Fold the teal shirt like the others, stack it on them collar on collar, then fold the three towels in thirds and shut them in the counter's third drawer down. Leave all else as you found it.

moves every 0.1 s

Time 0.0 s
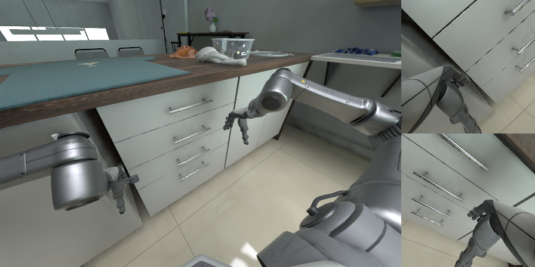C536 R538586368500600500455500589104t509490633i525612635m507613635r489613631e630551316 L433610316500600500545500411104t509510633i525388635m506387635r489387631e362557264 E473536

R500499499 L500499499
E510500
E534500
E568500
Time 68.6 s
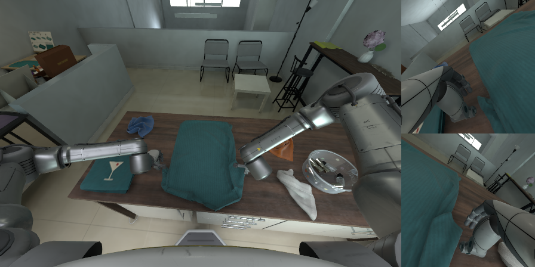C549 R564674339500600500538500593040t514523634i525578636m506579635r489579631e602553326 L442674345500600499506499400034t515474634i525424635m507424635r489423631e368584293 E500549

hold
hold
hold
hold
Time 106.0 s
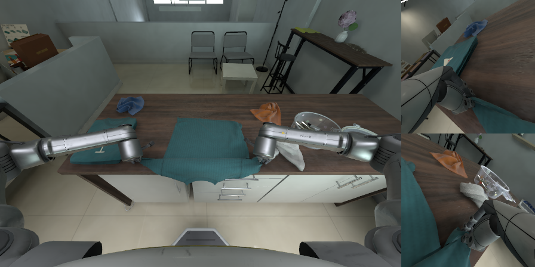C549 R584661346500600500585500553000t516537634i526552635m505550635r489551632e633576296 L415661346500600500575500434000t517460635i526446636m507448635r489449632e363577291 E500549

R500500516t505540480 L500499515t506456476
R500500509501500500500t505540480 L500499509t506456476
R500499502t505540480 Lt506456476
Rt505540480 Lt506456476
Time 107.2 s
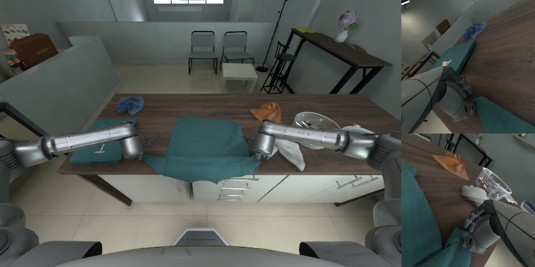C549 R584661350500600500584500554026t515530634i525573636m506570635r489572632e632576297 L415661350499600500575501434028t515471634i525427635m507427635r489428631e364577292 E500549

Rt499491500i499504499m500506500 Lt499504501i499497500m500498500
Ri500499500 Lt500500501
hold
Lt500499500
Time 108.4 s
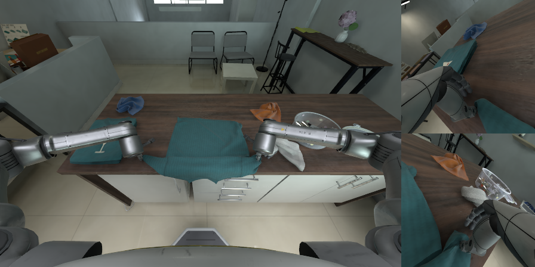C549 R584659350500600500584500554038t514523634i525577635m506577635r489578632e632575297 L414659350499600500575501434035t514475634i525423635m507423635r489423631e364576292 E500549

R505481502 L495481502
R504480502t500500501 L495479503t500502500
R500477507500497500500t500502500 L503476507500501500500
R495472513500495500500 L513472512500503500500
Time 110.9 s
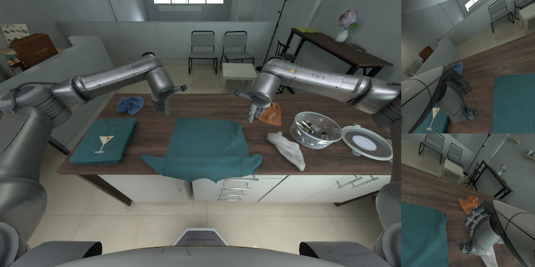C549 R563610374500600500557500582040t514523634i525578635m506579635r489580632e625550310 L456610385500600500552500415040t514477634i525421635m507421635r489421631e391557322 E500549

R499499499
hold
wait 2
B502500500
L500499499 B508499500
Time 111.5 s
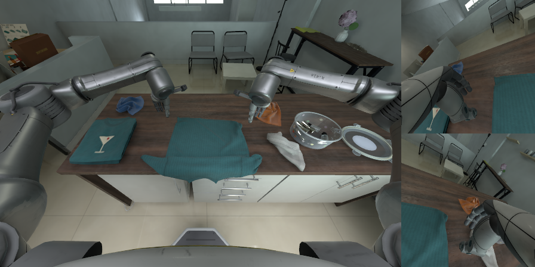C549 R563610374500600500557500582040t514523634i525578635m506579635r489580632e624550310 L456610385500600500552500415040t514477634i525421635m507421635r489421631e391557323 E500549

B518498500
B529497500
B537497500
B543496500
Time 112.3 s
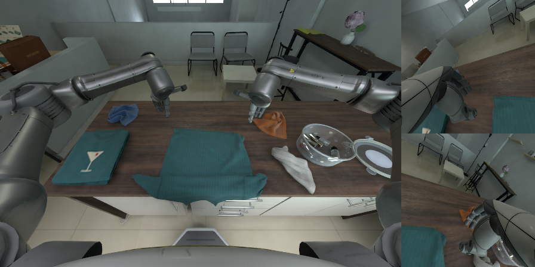C549 R563611374500600499557500582040t514523634i525578635m506579635r489580632e625549309 L456610384500600500552500415040t514477634i525421636m507421635r489421631e391557322 E500549

B527497500
B518499500
B508500500
hold
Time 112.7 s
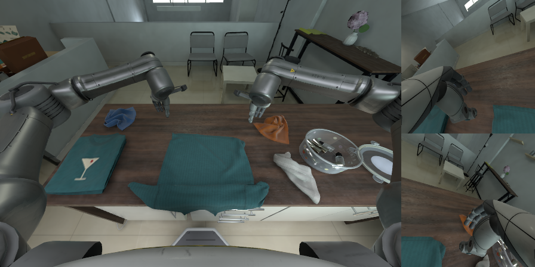C549 R563611373500600499557501582040t514523634i525578635m506579635r489580632e624549308 L456610384500600500552500415040t514477634i525421636m507421635r489421631e390556321 E500549

hold
hold
hold
hold
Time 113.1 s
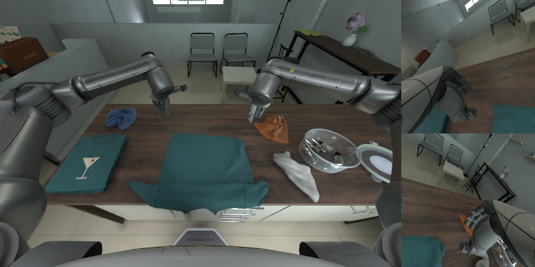C549 R563610375500600500557500582040t514523634i525578635m506579635r489580632e624550311 L456610385500600500552500415040t514477634i525421635m507421635r489421631e391557323 E500549

hold
hold
hold
R500500498 L500500498
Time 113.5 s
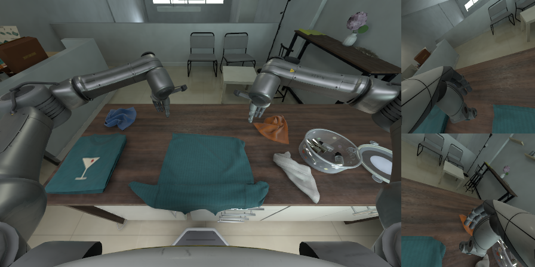C549 R563610374500600500557500582040t514523634i525578635m506579635r489580632e624550310 L456610385500600500552500415040t514477634i525421636m507421635r489421631e391557322 E500549

R500506499e498508502 L500506499e502508501
R500513500e498515502 L500513500e502515501
R499520500e498521502 L499520500e502521501
R499524499e498524502 L499524499e502524501
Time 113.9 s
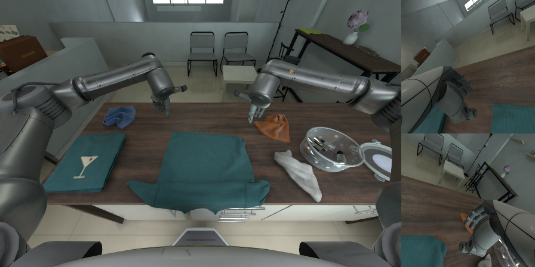C549 R563611375500600500557500582040t514523634i525578635m506579635r489580632e624550310 L456611385500600500552500415040t514477634i525421635m507421635r489421631e391557322 E500549

R499525498e498526501 L499525498e501526501
R500523498e499526501 L500523498e502525501
R500522498e499525501 L500522499e502524501
R500521499e498523501 L500521499e502523501
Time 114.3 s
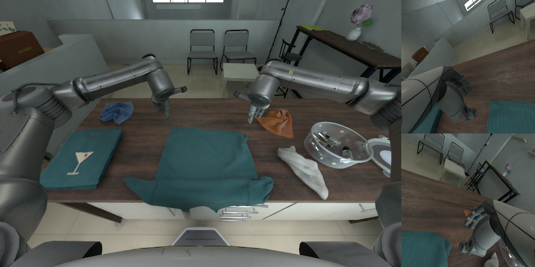C549 R563612374500600500557500582040t514523634i525578635m506579635r489580632e624550310 L456612385500600500552500415040t514477634i525421635m507421635r489421631e391557322 E500549

R500519499e498521502 L500519499e502521501
R500519499e498522502 L500519499e502521501
R499519499e498522501 L499519499e501521501
R499521499e498523502 L499521498e501523501
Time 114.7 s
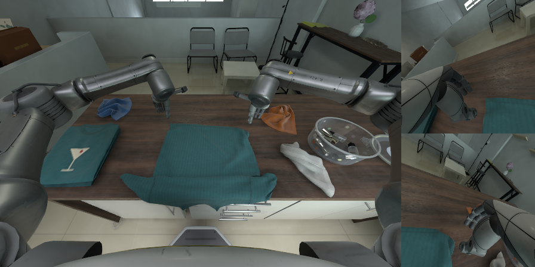C549 R563612375500600500557500582040t514523634i525578635m506579635r489580632e624550310 L456612385500600500552500415040t514477634i525421636m507421635r489421631e391557322 E500549

R500522499e499524501 L500522498e502524501
R500519499e499523501 L500519499e502523501
R500513499e499519501 L500513499e502519501
R500506498e499511501 L499506499e501512501
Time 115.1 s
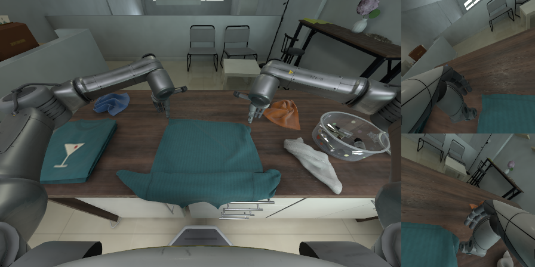C549 R563612375500600500557500582040t514523634i525578635m506579635r489580632e624550310 L456611385500600500552500415040t514477634i525421636m507421635r489421631e391557322 E500549

Le501503501
L500499499
hold
hold
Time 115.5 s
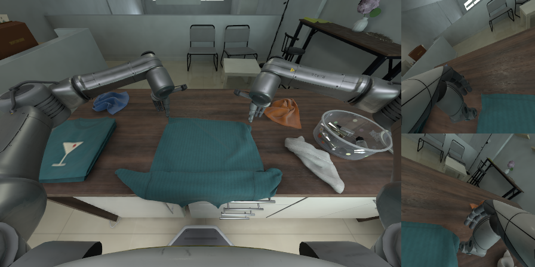C549 R563610374500600500557500582040t514523634i525578635m506579635r489580632e624549310 L456610385500600500552500415040t514477634i525421636m507421635r489421631e391556323 E500549

R497512503500507500500i500501500 L504513503500494500500
R495524506500514500500t500498500i500502500m500502500r500502500 L508525508500489500500t500502500i500498500m500498500r500498500
R495531508500517500500 L511531511500487500500
R495529507501516500500 L510529510500487500500
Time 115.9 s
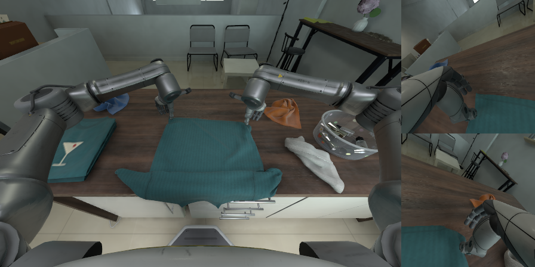C549 R562618377500600499569501572043t514521634i525580635m506580635r489581632e619555315 L459618388500600500562500422043t514479634i525420636m507420635r489419631e398561326 E500549

R496522502501510500500 L507523505500492500500
R498515499 L502516500
R500511498 L500512497
R500511498 L500512498501500500500
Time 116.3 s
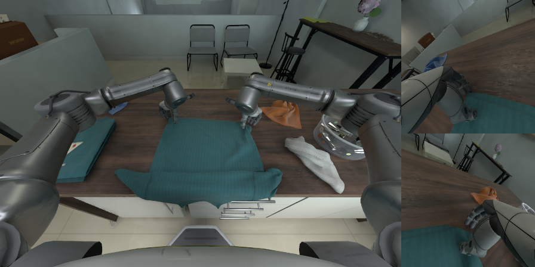C549 R561626378500600500575500566044t514521634i525580635m506581635r489581632e616560317 L460627389500600499568500427044t514479634i525419636m507419635r489419631e402566327 E500549

R500508499 L500508499
hold
hold
Rt500502500i500498500m500498500r500497500 L499503500t500498500i500502500m500502500r500502500
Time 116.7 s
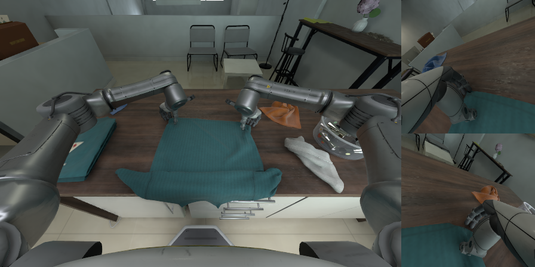C549 R561628378499600500575500566043t514521634i525580635m506581635r489581632e616561317 L461628390501600500568499427043t514479634i525419636m507419635r489419631e402567328 E500549

Rt501505500i500495500m500495500r500494500 Lt501495500i500505500m500505500r500505500
Li500505500
Ri500495500m500495500r500494500 Li500505500m500505500r500505500
R500502501500500499500t501505500i500495500m500495500r500494500 Lt501495500i500505500m500505500r500505500
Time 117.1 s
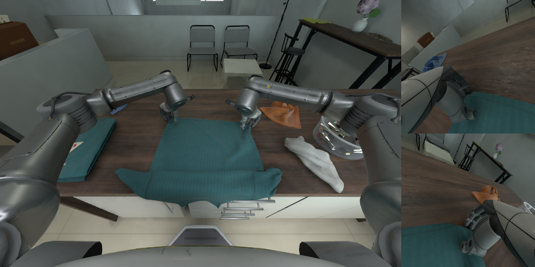C549 R561628378499600500575501566035t514523634i525574635m506575635r489574632e616561318 L461628390501600500568499426036t514478634i525425636m506425635r489425631e402567328 E500549

Ri500495500m500495500r500494500 Lt501495500i500505500m500505500r500505500
Rt501505500i500495500m500495500r500494499 Lt501494500i500506500m500505500r500505500
Rt501506500i500495500m500495500r500494499 Lt501494500i500506500m500505500r500505500
Ri500495500m500495500r500494500 Lt500498500i500506500m500505500r500505500
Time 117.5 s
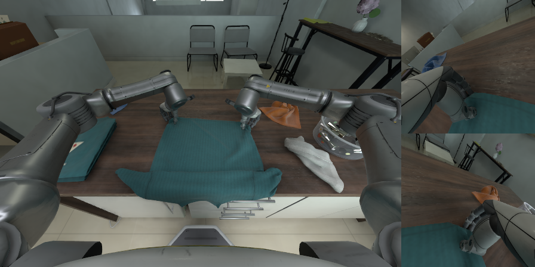C549 R561628378499600499575501566026t514526635i525568636m506568635r489566631e615561318 L461628390501600500568499426028t514476635i525432636m506432635r489431631e402567328 E500549

Rt501507500i500495500m500495500 Li500506500m500505500r500505500
Rt501507500i500495500m500495500r500495500 Li500506500m500505500r500505500
Rt501508500i500494500m500495500r500494500 Li500506500m500505500r500505500
Rt500502499i500494500m500495500 Li500506500m500505500r500505500
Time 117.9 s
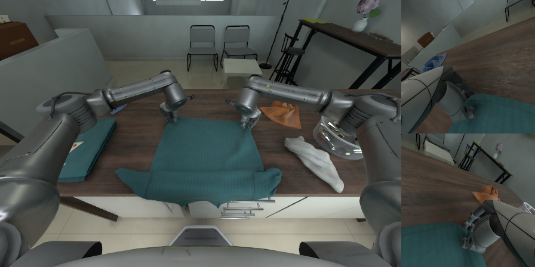C549 R561628378499600499575501566016t515530635i525561636m506562635r489560632e615561318 L461628390501600500568499427022t514477635i525439636m506438635r489438631e402567328 E500549

Ri499494500m500495500r500495500 Li500507500m500505500r500505500
Ri499494500m500495500r500494500 Li500507500m500505500r500505500
Ri500494499m500495500r500494500 Li500507499m500505500r500505500
Ri500494499m500495500 Lm500505500r500505500
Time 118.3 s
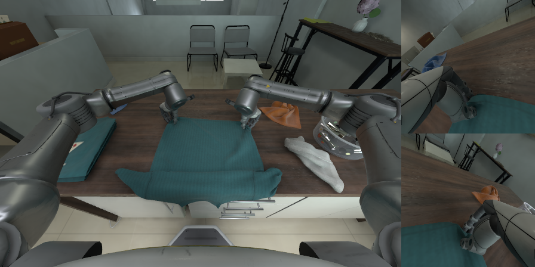C549 R561628378500600500575501566010t515529634i525554636m506556636r489553632e615561318 L461628390501600500568499427015t514477635i525447635m506444636r489444632e402567328 E500549

Rm500495500 Lm500506499r500506500
Rt501510499i499496499m500498499 Lt502485498i499504499m500503499
Rt503526493i497488495m500494496 Lt504469492i497511495m499506497
Rt505540484i494480490m499490494 Lt506456483i494518490m499509494
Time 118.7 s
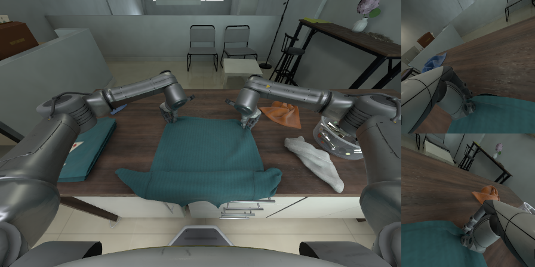C549 R561628378500600500575501566002t516534634i525550634m507553635r489552632e615561318 L461628390501600500568499427000t516466633i525452633m506449634r489449632e402567328 E500549

Rt505541481i493479489m499488494 Lt505460482i493518490m499511494
Rt505540481 Lt505462482i492518490
Rt505540480m500487493 Lt505462481m499511494
Rt505541480m502487493 Lt505461481i493520489m498512494
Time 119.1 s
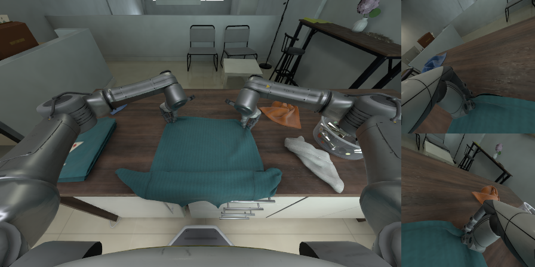C549 R561628378500600500575500566000t516536634i525550634m505552635r489552632e615561318 L461628390501600500568500427000t516463633i525451634m506449635r489449632e402567328 E500549

Rt505541480 Lt505461481
Rt505541480 Lt505461481
Rt505541480 Lt505461480m497512493
Rt505541480 Lt505461480
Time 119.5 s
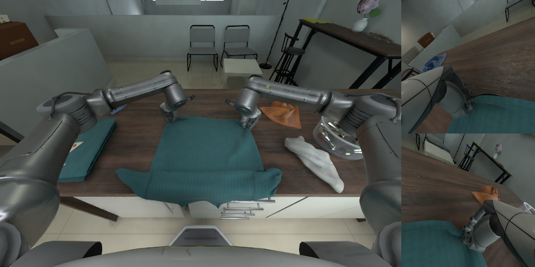C549 R561628378500600500575500566000t516536634i525550634m506553636r489552632e615561318 L461628390500600500568500427000t516463633i525450634m508449635r489449632e402567328 E500549

Rt505541480 Lt505461480
R501498499t505541480 L499499499t505461480
R501495499t505541480 L498495498t505461480e499502499
R500492499t505541480 L498492498t505461480
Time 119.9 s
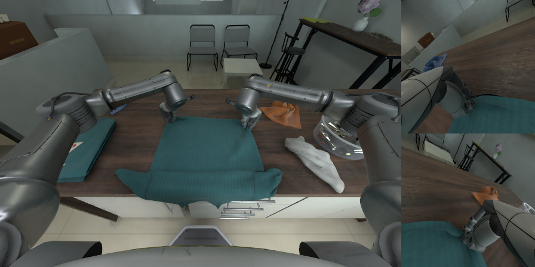C549 R561627378500600500575500566000t516536634i525550634m506553636r489552632e615560317 L460627389500600500568500427000t517462633i525450634m507449635r489449632e402567327 E500549

R500489498t505541480 L498489497t505461480
R500488497t505541480 L499489496t505461480
R499489497t505541480 L499488496t505461480
R498482496500499500500t505541480 L497481494500501500500t505461480e496483501
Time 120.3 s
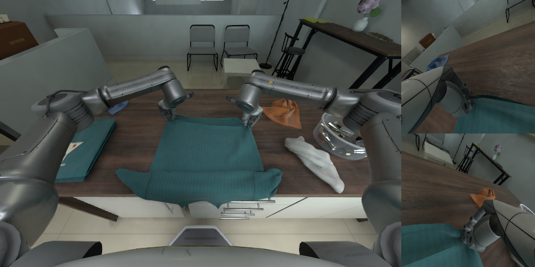C549 R561623377500600500575500566000t516537634i525550634m507553636r489552632e616558317 L460623388500600500568500426000t517462633i525450634m507449635r489449632e401565327 E500549

R497472495500497500500t505541480 L495472490500502500500t505461480e492474500
R497465493500496500500t505541480 L494466486500502500500t505461480e490475498
R496465492500496500500t505541480 L493465485499502500500t505461480
R496465493500496500500t505541480e503486499 L493465486499503500500t505461480
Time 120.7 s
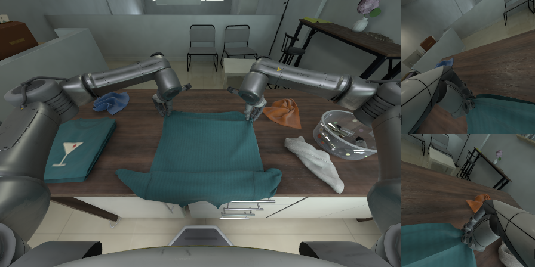C549 R560609375500600500571500570000t516537634i525550634m507553636r489552632e618551316 L457609383500600500565500424000t517462633i525450634m507449635r489449632e396555326 E500549

R496466493500496500500t505541480e502487499 L494465487499503500500t505461480e490477496
R495465493500496500500t505541480 L494465487500503500500t505461480e491469495
R496465492499496500500t505541479e500478499 L493465486t505461480e491470494
R496465492499496500500t505541479e500471498 L493465485499502500500t505461480e492474493
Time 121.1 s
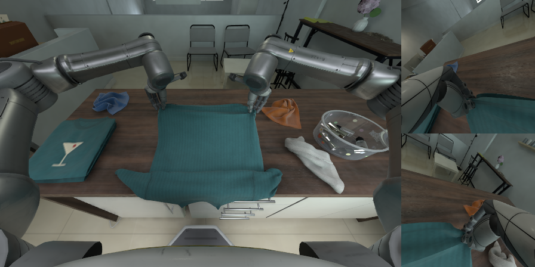C549 R558595372500600500567500574000t516537634i525550634m507553636r489552632e619543315 L455595377500600501562500422000t517462633i525450634m507449635r489449632e391543323 E500549

R496466493500496500500t505541479e500474497 L494466486499503500500t505461480e492471492
R497476495500497500500t505541479 L495477491t505461480e495478494
Rt505541479 L498490496t505461480e499490498
Rt505541479 L500499499t505461480
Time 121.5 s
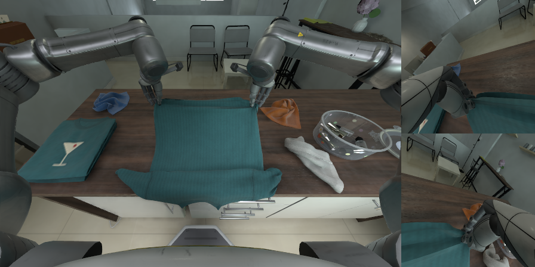C549 R557587371500600500564500576000t516537634i525550634m507553636r489552632e619536314 L454587375500600500560500420000t517462633i525450634m507449635r489449632e389534321 E500549

Rt505541479 Lt505461480
Rt505541479 Lt505461480
R500498498t505541479 Lt505461480
Rt505541479 Lt505461480
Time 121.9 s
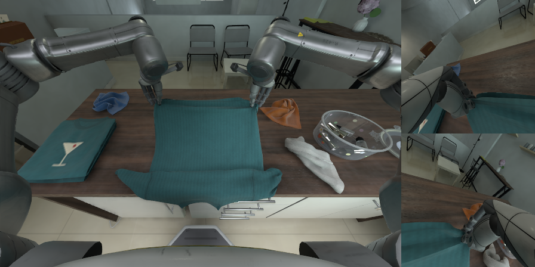C549 R557587371500600500565500576000t516537634i525550634m507553636r489552632e619536314 L454587374500600500560500420000t517462633i525450634m507449635r489449632e389534320 E500549

R501497498t505541479 L499498498t505461480
Rt505541479 Lt505461480
Rt505541479 Lt505461480
Rt505541479 Lt505461480
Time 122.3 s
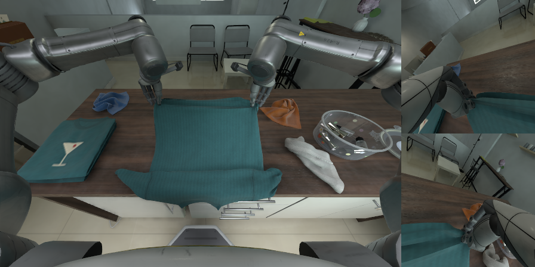C549 R557586371500600500564500576000t516537634i525550634m507553636r489552632e620535314 L453587374500600500560500420000t517462633i525450634m507449635r489449632e388534320 E500549

Rt505541479 Lt505461480
Rt505541479 Lt505461480
Rt505541479 Lt505461480
Rt505541479 Lt505461480
Rt505541479 Lt505461480
Rt505541479 Lt505461480
R498492497501499499500t505541479e497492501 L499492497501501501500t505461480
R495480493502498498500t505541479e494478500 L497480493502501502500t505461480
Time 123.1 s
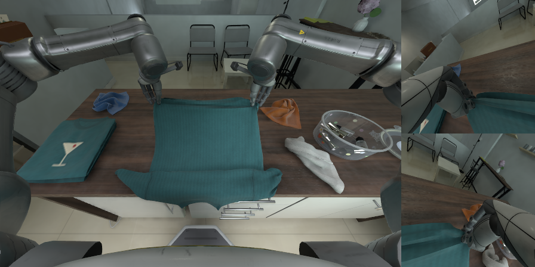C549 R557585370501600501564499577000t516537634i525550634m507553636r489552632e619534313 L453585374499600501560501420000t517462633i525450634m507449635r489449632e388533320 E500549

R492471489503498498500t505541479e494471498 L495471489503501502500t505461480e497475492
R491468487504498497500t505541479e493469497 L494469487504501502500t505461480e496471490
R491468488503497497500t505541479e492469496 L494468488504501502500t505461480e497472490
R491469489503497497500t505541479e492469495 L495468489503501503500t505461480e498471489
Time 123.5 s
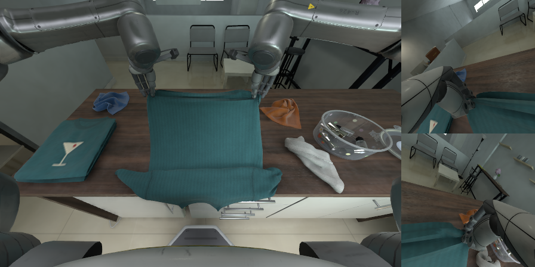C549 R553571366504600506561493579000t516537634i525550634m507553636r489552632e617521312 L451572370496600506559507419000t517462633i525450634m507449635r489449632e386522316 E500549

R492469490503497498500t505541479e493474495 L495468490503502503500t505461480e498475489
R492469489503497498500t505541479e493473494 L495469489503502503500t505461480e497479489
R492469489503497497500t505541479e492472493 L494469489503501502500t505461480e498475487
R491469488503498497500t505541479e490470491 L495469489503501502500t505462480e499476486
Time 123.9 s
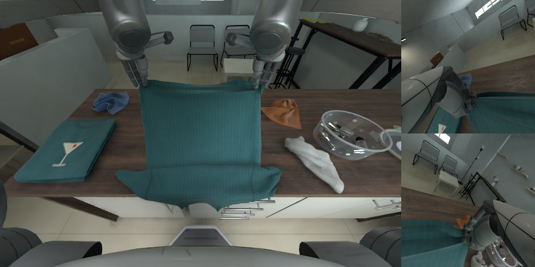C549 R550559362508599511557487581000t516537634i525550634m507553636r489552632e614508309 L448559366493599511556513418000t517462633i525450634m507449635r489449632e385511310 E500549

R493470490503498498500t505541479e491473491 L495469491503501502500t505462480e500482488
R494471494503499498500t505541479e492478492 L496472493503501503500t505462480e500484491
R496473497503500498500t505541479e491478493 L497473496503500503500t505461480e502481490
R497474498503500497500t505541479e491480493 L498474497503500502500t505462480e503481490
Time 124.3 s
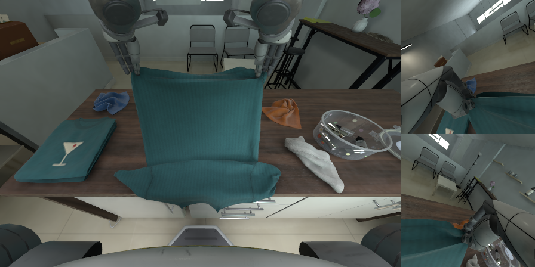C549 R548548360510598515556482581000t516537634i525550634m507553636r489552632e611497305 L447548364490598515555518419000t517462633i525450634m507449635r489449632e385502305 E500549

R497474497503500497500t505541479e491481492 L497473496503500502500t505462480
R496474496504500498500t505541479e491480491 L497473495503500503500t505462480
R495473497504500498500t505541479e491481491 L497474495504500503500t505462480e503483489
R496473497504500498500t505541479e492485493 L497474496504500502500t505462480e503481487
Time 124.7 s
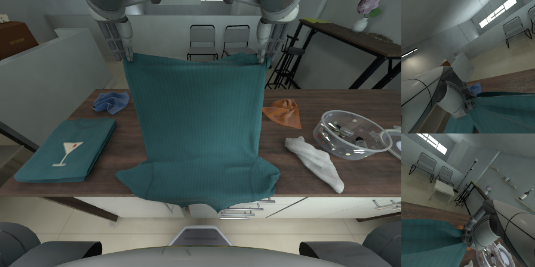C549 R546536360514597520555475580000t516537634i525550634m507553636r489552632e607489300 L445536363486597521554525420000t517462633i525450634m507449635r489449632e385495300 E500549

R497474497503500497500t505541479e492486493 L497473496504500502500t505462480
R497474497503500497500t505541479e490483490 L497473496503500502500t505462480
R497479498503500498500t505541479e492485491 L498479497503500502500t505462480
R498489498t505541479e496492496 L499489497t505462480
